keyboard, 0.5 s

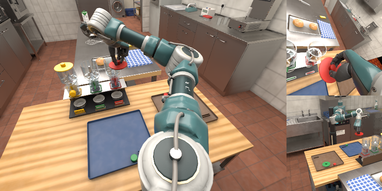R -128 328 617, -4 100 -2, 42 4 91, 15, tips 16 32 124, 24 63 125, 6 61 125, -10 43 56, -22 42 51. Base. Head -71 42. Camera 675, 0 67 74, 100 0 0

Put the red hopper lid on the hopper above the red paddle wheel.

> a45 r6 w77 i1 e1 l2 x15 thumb 0 1 -1 index 0 -2 -1 middle -1 -1 0
